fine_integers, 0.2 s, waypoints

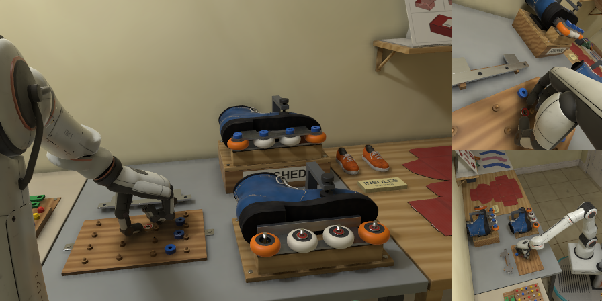R 601 112 9, 0 0 -100, 74 -67 0, 16, tips 24 40 155, 24 94 156, 9 62 105, -14 57 94, -31 55 84. Base. Camera -110 -239 516, 90 20 -38, 19 -98 -5
60058,11152,935,28697,12759,-43,1621,2425,4011,15478,2420,9366,15627,857,6159,10508,-1403,5729,9374,-3060,5534,8450,0,0,0

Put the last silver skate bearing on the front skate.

60076,11163,971,28696,12759,-41,924,2424,4505,15478,2420,8868,15626,838,6223,10533,-1410,5748,9365,-2971,5527,8414,2,-3,0
